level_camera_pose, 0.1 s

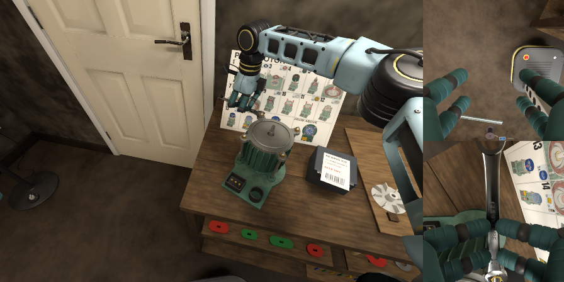R 105 389 481, 0 100 0, 60 0 80, 3, tips 19 -10 109, 19 10 109, -19 10 109, -19 -10 109. L -426 317 121, 0 100 0, 99 0 12, 56, tips 19 36 131, 19 -36 131, -19 -37 131, -19 36 131. Base. Head -7 49. Camera 558, 0 75 66, 100 0 0
R526597370500600500560500580003t500500500i500500500m500500500r500500500 L393579280500600500599500512056t500500500i500500500m500500500r500500500 B500500500 E500500

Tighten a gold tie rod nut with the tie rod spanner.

R526597370500600500556500583000t500507496i499490491m499489491r499511491 L394579280500600500599500512056
